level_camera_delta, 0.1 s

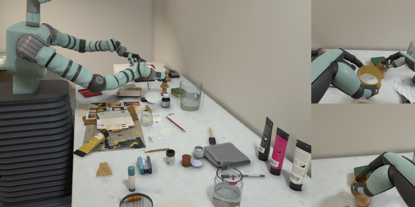R 41 479 1554, 14 65 75, 99 -5 -14, 6, tips 13 26 105, 13 53 106, 5 36 62. L -111 401 1628, 37 64 -67, -87 0 -49, 28, tips 14 -12 104, 14 -66 105, 5 -37 53. Base. Camera 575, 0 37 93, 100 0 0

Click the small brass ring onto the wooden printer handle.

R502494500491500501499t500500500i500500500 L500500500500500500485t502479496i502522496m500500500 B500500500
